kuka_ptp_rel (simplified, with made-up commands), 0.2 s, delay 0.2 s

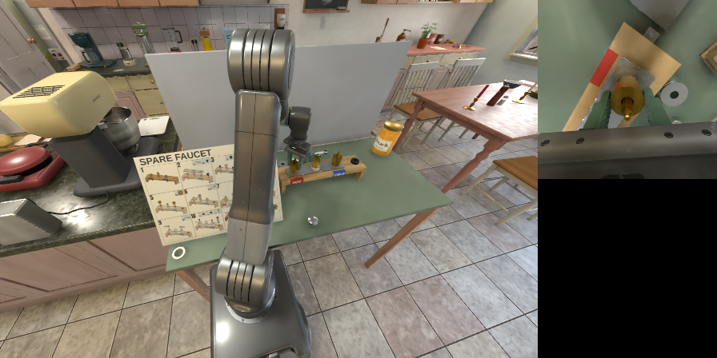R joints 26 36 85 0 59 26, 480 -279 126, 0 0 -100, 78 62 0, 41. Torso joints 540. Base. Head -14 46. Camera -89 -21 662, 68 -16 -72, -24 -97 0

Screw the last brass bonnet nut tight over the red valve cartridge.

PTP_REL {A1 -0.01, A2 0.10, A3 -0.13, A4 0.00, A5 0.05, A6 0.01}
GRIP(56.4)
